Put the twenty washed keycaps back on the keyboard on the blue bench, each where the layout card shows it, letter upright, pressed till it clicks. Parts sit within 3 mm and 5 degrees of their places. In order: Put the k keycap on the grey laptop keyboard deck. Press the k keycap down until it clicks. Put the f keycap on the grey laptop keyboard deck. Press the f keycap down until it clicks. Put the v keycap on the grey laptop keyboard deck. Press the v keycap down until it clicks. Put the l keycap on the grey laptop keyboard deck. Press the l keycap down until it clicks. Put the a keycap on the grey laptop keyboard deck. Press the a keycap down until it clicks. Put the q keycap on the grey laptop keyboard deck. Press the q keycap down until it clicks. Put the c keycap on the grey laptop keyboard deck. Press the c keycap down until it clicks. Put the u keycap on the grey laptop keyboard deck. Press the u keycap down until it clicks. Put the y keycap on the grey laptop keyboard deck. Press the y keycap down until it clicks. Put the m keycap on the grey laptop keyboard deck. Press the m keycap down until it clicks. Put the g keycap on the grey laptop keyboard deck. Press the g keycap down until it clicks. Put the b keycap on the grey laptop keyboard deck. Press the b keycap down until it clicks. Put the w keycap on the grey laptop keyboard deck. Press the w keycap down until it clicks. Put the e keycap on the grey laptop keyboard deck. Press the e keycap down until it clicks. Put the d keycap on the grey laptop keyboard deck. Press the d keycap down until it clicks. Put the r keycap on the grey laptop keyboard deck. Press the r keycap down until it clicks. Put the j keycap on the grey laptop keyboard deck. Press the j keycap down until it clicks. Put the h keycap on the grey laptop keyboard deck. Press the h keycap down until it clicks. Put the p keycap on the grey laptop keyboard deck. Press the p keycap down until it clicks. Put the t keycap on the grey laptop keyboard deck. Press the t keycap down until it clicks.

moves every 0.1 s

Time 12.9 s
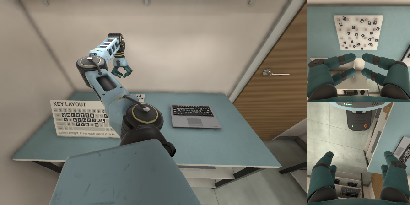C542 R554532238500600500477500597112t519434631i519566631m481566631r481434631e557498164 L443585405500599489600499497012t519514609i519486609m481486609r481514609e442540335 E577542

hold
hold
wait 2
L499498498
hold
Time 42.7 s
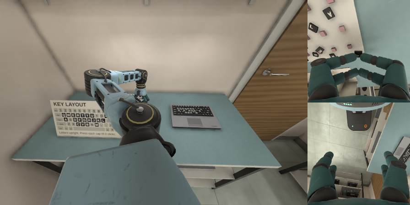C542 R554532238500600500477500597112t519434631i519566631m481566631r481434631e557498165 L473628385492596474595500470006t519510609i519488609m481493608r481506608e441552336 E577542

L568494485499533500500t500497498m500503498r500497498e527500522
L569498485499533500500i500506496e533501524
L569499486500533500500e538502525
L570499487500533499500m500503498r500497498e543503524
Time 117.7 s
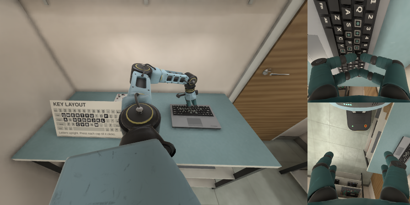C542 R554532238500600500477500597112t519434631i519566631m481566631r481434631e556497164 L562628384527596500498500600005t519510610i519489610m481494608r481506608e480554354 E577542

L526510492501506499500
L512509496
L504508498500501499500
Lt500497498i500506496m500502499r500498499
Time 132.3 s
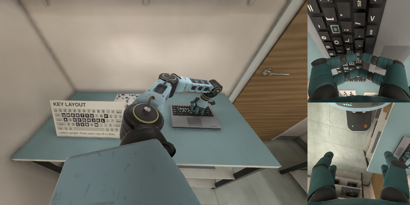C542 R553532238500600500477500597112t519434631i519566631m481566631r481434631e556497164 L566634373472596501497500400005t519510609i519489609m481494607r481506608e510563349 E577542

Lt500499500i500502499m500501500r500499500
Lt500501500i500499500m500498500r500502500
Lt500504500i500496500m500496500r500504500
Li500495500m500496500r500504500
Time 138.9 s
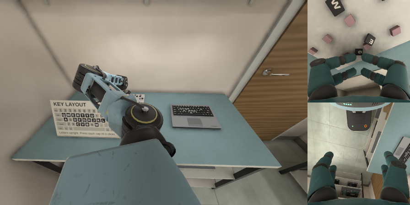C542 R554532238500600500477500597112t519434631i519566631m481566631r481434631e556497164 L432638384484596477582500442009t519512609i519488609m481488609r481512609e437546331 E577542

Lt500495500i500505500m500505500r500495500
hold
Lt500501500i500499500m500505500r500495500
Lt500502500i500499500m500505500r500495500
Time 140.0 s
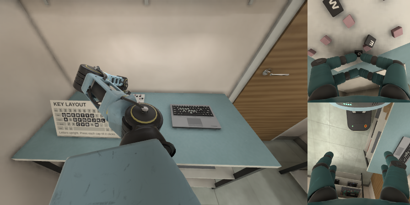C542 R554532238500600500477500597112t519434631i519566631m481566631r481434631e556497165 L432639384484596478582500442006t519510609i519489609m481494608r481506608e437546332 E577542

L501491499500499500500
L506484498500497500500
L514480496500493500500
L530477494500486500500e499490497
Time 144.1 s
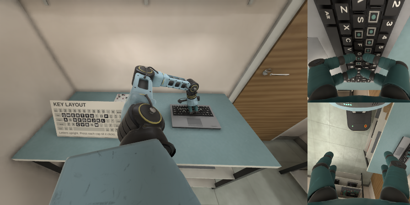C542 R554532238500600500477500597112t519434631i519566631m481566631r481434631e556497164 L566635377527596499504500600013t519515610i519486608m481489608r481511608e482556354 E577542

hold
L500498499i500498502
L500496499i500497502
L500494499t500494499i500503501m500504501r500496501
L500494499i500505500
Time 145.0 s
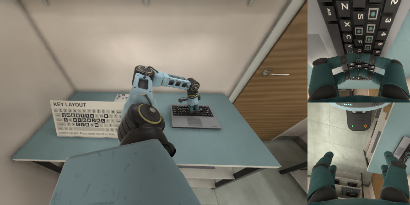C542 R554532238500600500477500597112t519434631i519566631m481566631r481434631e556497164 L566634377528596499504500600002t519508609i519490609m481493610r481507610e483556354 E577542

L499501499t500499500i500501500m500502499r500498499
L499503499t500498498i500504497m500506496r500494496
L499505498i500503497m500505497r500495497
L499507498t500498499i500503498
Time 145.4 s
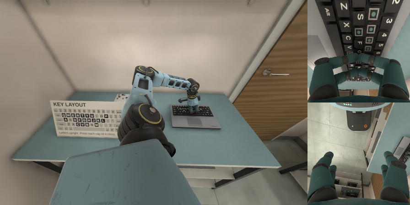C542 R553532238500600500477500597112t519434631i519566631m481566631r481434631e556497164 L566635377528596499504500600000t519505609i519493609m481494610r481506610e483557354 E577542

L499508499
Lt500496498i500506497m500508494r500492494
Lt500494496i500510493m500512490r500488490
L499506499t500493495i500511492m500513489r500487489
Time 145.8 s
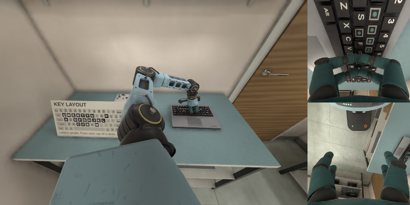C542 R554532239500600500477500597112t519434631i519566631m481566631r481434631e556497165 L567636378527596499504500600000t519505607i519494607m481495610r481505610e484557354 E577542

Lt500494496i500510493
Li500510494
L499503499
L499495499
L498486500m500512490r500488490
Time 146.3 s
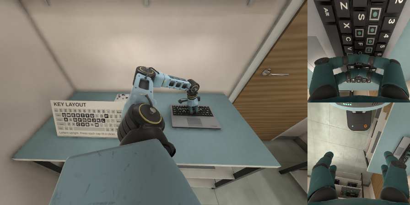C542 R554532239500600500477500597112t519434631i519566631m481566631r481434631e556497165 L567636378527596499504500600000t519504607i519494607m481495609r481505609e484557354 E577542

L495479502500498499500t500498498i500506496m500507493r500492493
L488475505500495499500t500504500i500498499m500498497r500501497
L475479511500488500500t500509501i500492501m500492499r500508499
L461485520500482500500t500508502m500492500r500509500
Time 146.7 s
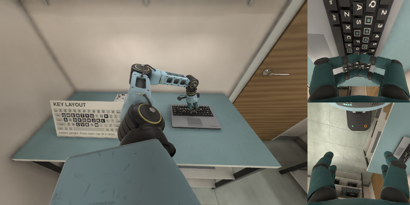C542 R553532238500600500477500597112t519434631i519566631m481566631r481434631e556497164 L563628379528596501497500600000t519508607i519492607m481492608r481507608e478554353 E577542

Re499500501 L446493528500475500500i500494502r500507501e464484493
L436497534500471500500e460484490
L430499536499468500500
L428499537499467500500
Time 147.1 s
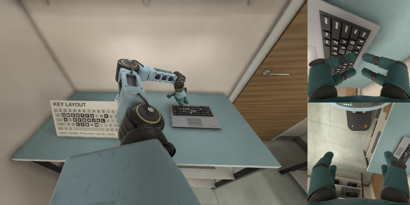C542 R554532238500600500477500597112t519434631i519566631m481566631r481434631e556497164 L542627391526596510465500594011t519514609i519487609m481486609r481514609e465547350 E577542

L427499537500467500500
L427499537500467501500
L427499536500467501500
L426499536500467501500e482493489
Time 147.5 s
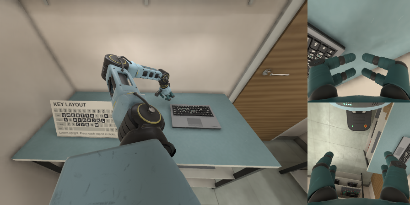C542 R554532238500600500477500597112t519434631i519566631m481566631r481434631e556497164 L517627404520596519431501572011t519514609i519486609m481486609r481514609e456542345 E577542

L425499536501467500500
L425499535501467500500
L425500534500467501500
L426501533500467501500
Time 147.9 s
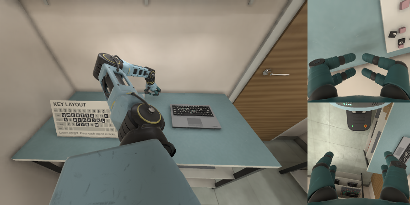C542 R554532238500600500477500597112t519434631i519566631m481566631r481434631e556497164 L490627417512596525408501539011t519514609i519486609m481486609r481514609e451540342 E577542

L432505530500470501500e502509502
L442508525501475501500
L458511518501482501500
L473511511501488501500
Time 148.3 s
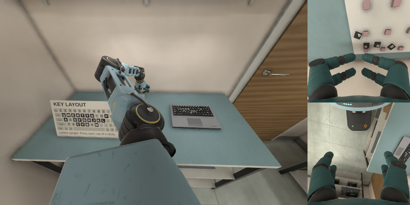C542 R554532238500600500477500597112t519434631i519566631m481566631r481434631e556497164 L470629426504596527401501510011t519514609i519486609m481486609r481514609e452544343 E577542

L487510505
L495508501
L499505499
L500502499
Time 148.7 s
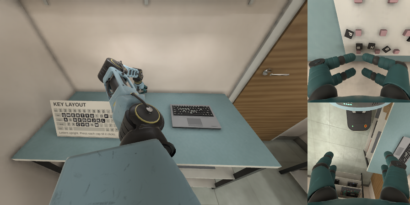C542 R554532238500600500477500597112t519434631i519566631m481566631r481434631e556497164 L465633428501596528400500503011t519514609i519486609m481486609r481514609e454546345 E577542

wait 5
L500499498
hold
hold
hold
L499507499t500499499i500502499m500502499r500498499
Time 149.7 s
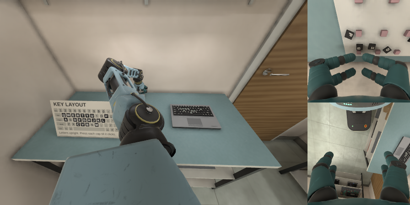C542 R554532238500600500477500597112t519434631i519566631m481566631r481434631e556497164 L466633428501596528400500503011t519514609i519486609m481486609r481514609e454546345 E577542

L499515499t500497498i500504497m500504497r500496497
L500517499t500499499i500502499m500501499r500499499
L500513499t500500501i500500501m500500501r500500501
L500507499
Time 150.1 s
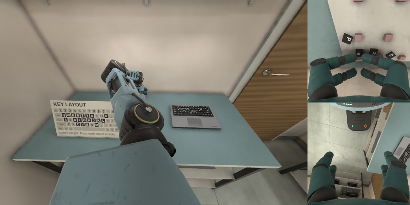C542 R554532238500600500477500597112t519434631i519566631m481566631r481434631e556497164 L466639428501596527400500503008t519512608i519489608m481488608r481512608e456548346 E577542

Lt500496501i500504501m500504501r500496501
Lt500495500
L500500498t500495500i500505500m500505500r500495500
Lt500500499i500500499m500505500r500495500
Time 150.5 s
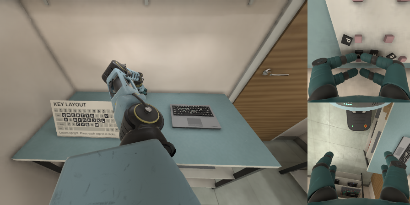C542 R554532238500600500477500597112t519434631i519566631m481566631r481434631e556497164 L465639428501596528400500503005t519511610i519489610m481491609r481509609e457549347 E577542

L500501499t500499499i500501499m500503500r500497500
Lt500497497i500504497m500501498r500499498
Lt500495498i500506497m500503497r500497497
hold
hold
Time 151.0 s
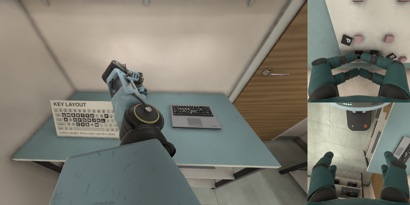C542 R554532238500600500477500597112t519434631i519566631m481566631r481434631e556497164 L465639428501596527400500503005t519510610i519489610m481494608r481506608e457549347 E577542

hold
L500496499
L501491498
L504484497500504500500
L509479494500511500500
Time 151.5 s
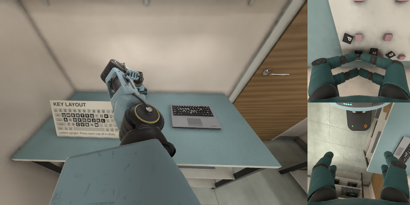C542 R554532238500600499477500597112t519434631i519566631m481566631r481434631e556497164 L466637428501596527400500504005t519510610i519489610m481494608r481506608e455547345 E577542

L519477489500523500500
L531477484500536499500e484495490
L542479478500549499500e483500489
L550483472500558499500e486504491
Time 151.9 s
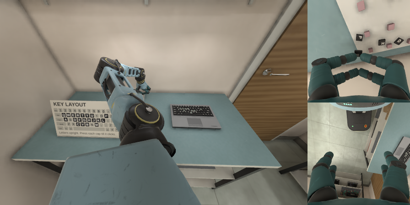C542 R554532238500600500477500597112t519434631i519566631m481566631r481434631e556497164 L476629423511596525409500541005t519510610i519489610m481494608r481506608e450544342 E577542

L553489468500564500500e493508496
L553494466500566500500
L552498465500566499500i500507495
L550499464499566499500
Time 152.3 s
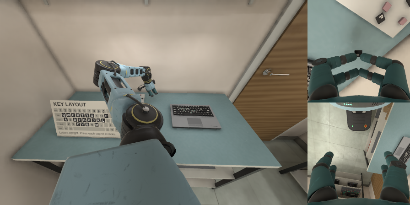C542 R554532238500600500477500597112t519434631i519566631m481566631r481434631e556497164 L495626412525596511464499593005t519510610i519489611m481494608r481506608e449547342 E577542

L548499463499566499500
L546499463499566500500e521511513
L544499464500566499500
L541499465500566499500
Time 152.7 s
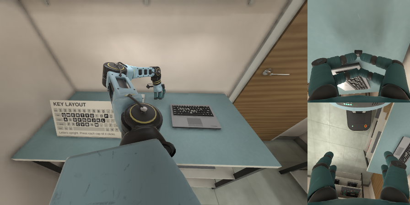C542 R554532238500600500477500597112t519434631i519566631m481566631r481434631e556497164 L511626399525596489542500591005t519510610i519489610m481494608r481506608e455550346 E577542

L538499467500565500500
L537499468500565500500
L536499470499565500500
L536499472499566500500
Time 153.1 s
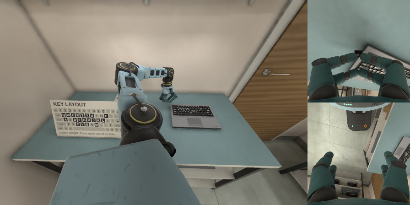C542 R554532238500600500477500597112t519434631i519566631m481566631r481434631e556497164 L524626388509596474594500533005t519510610i519489610m481494608r481506608e467551351 E577542

L536499474500565500500
L535499476500565500500
L535499478500565500500
L536499480500565500500
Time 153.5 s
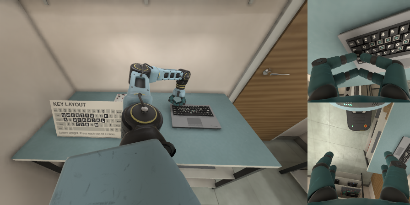C542 R554532238500600500477500597112t519434631i519566631m481566631r481434631e556497164 L536626380487596475589500455005t519510610i519489610m481494608r481506608e481554354 E577542

L538499482500565499500e541503501
L539500483500564500500e541501499
L537502486500558500500t500497498i500508494
L533505488500550500500
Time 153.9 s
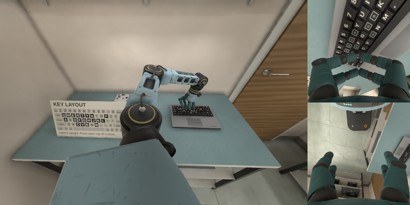C542 R554532238500600500477500597112t519434631i519566631m481566631r481434631e556497164 L548627375475596489541500409005t519510610i519489610m481494608r481506608e495555353 E577542

L524508491500536499500
L515511494500524499500
L507510497
L502509498500505500500i500506496m500502499r500498499
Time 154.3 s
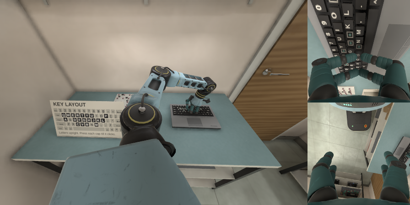C542 R553532238500600500477500597112t519434631i519566631m481566631r481434631e555497164 L557631373472596500498499400005t519510610i519489610m481494608r481506608e501556352 E577542

Lt500498498i500505496m500500499r500500499
Lt500498499i500505497
L499500499501500499500
hold
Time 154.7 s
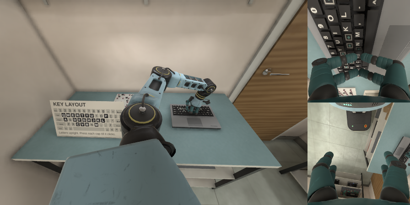C542 R553532238500600500477500597112t519434631i519566631m481566631r481434631e555497164 L557632373472596501497500400005t519511610i519490609m481493608r481507608e501557352 E577542

L499499499
hold
hold
L499502499t500495497i500506496m500503499r500497499
L499506499t500495496m500503498r500497498
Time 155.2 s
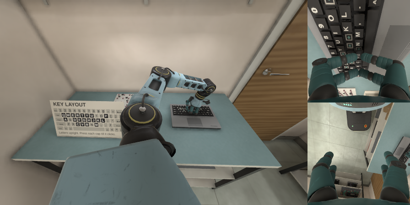C542 R553532238500600500477500597112t519434631i519566631m481566631r481434631e555497164 L557632373473596501497500400005t519511611i519490609m481493607r481507608e501557352 E577542

L499507499i500507495
L499506499t500496497i500505496
Lt500499500i500502499m500501500r500499500
Lt500501500i500499500m500499500r500501500
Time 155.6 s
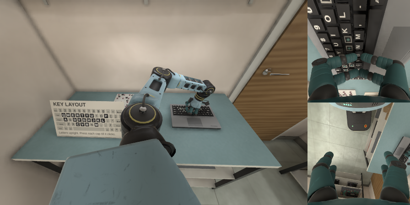C542 R553532238500600500477500597112t519434631i519566631m481566631r481434631e555497164 L557635373473596501497500400005t519511610i519489610m481494607r481506607e502557352 E577542

Lt500504500i500497499m500496500r500504500
Lt500505501i500496500m500495500r500505500
Lt500505501i500497500
hold
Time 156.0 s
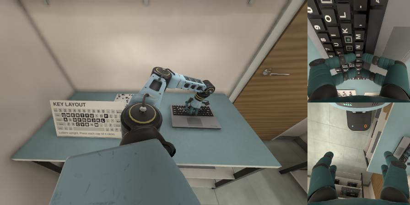C542 R553532238500600500477500597112t519434631i519566631m481566631r481434631e555497164 L557635373473596501497500400011t519513609i519486609m481489608r481511608e502557352 E577542

Lt500504501
Lt500504502
L499497499t500504502
L499494499t500496500i500505499m500504501r500496501
L498494499
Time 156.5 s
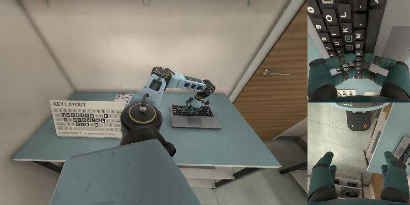C542 R553532238500600500477500597112t519434631i519566631m481566631r481434631e555497164 L557634373473596501497500400011t519514610i519488609m481490608r481510608e501557352 E577542

L497496498t500494499i500505500r500496501
Lt500494499i500505500m500504500r500496500
L498500499t500495499i500505500m500504500r500496500
Lt500495500i500505500
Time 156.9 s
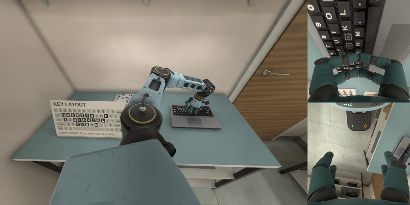C542 R553532238500600500477500597112t519434631i519566631m481566631r481434631e555497164 L556633373473596501497500400000t519507609i519493609m481493609r481507609e501557352 E577542

L499501499t500499499i500502499m500502499r500498499
L499503499t500499499i500502498m500503498r500497498
L499504499t500498499i500503498m500504498r500496498
L499506499t500498499r500496498
